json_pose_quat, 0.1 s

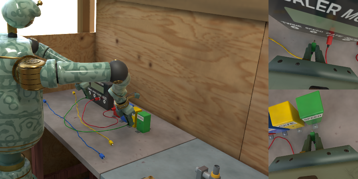R 572 -157 62, 43 1 -90, 0 -100 -1, 14. L 564 295 58, 42 0 -91, 2 -100 1, 14. Base. Camera -307 -1327 752, 57 75 -33, 81 -59 6
{"right": {"position": [0.572, -0.157, 0.062], "rotation": [0.003, -0.976, 0.001, -0.219], "gripper": 0.014}, "left": {"position": [0.564, 0.295, 0.058], "rotation": [0.001, 0.977, 0.012, 0.212], "gripper": 0.014}, "base": [0.000, 0.000, 0.000]}

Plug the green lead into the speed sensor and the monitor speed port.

{"right": {"position": [0.576, -0.156, 0.060], "rotation": [0.004, -0.975, -0.002, -0.221], "gripper": 0.000}, "left": {"position": [0.566, 0.294, 0.057], "rotation": [0.003, 0.977, 0.008, 0.213], "gripper": 0.000}}
